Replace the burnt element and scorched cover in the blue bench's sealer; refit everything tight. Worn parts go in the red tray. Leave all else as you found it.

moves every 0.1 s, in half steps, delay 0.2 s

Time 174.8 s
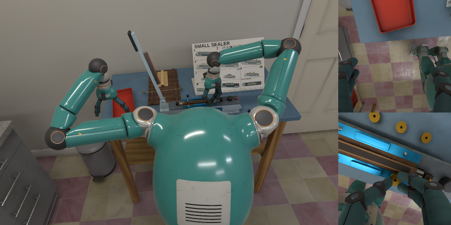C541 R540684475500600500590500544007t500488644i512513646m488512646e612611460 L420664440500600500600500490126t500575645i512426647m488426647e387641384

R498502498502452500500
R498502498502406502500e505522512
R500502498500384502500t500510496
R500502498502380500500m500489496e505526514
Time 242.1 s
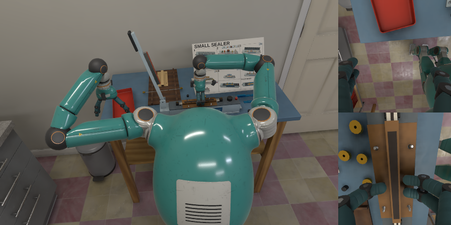C541 R524690481500600500505500400025t500478629i512521630m488521631e599639478 L420664440500600500600500490126t500575645i512426647m488426647e387642384

hold
Rt500505500i500496500m500496500
Rt500506500i500490500m500490500
hold
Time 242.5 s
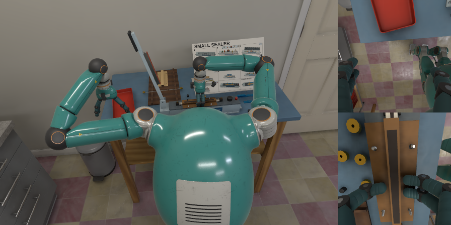C541 R524692481500600500505500400025t500478629i512521630m488521630e599640478 L420664440500600500600500491126t500575645i512426647m488426647e387642384

Ri500496501m500495501
Rt500498500i500501500m500500499
Rt500501499i500499499m500499499
Rt500502498m500498498
Ri500498499
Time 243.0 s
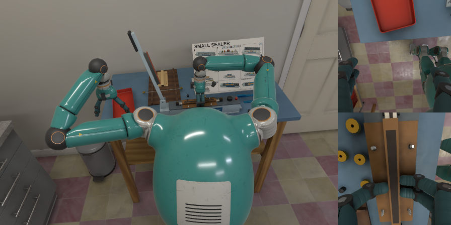C541 R524692481500600500505500400015t500482629i512515631m488514631e599640478 L420664440500600500600500490126t500575645i512426647m488426647e387642384

Rt500503499i500496499m500496499
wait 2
R500492502
R500484502i500497499
R500478502
R502476502
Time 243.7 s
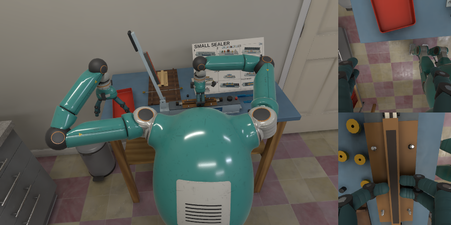C541 R524691481500600500505500400014t500483629i512514630m488514631e599640478 L420664440500600500600500490126t500575645i512426647m488426647e387642384

R511468509500504500500
R523460518500508500500
R551464539500516500500e539482481
R580474559500526498500e562490474
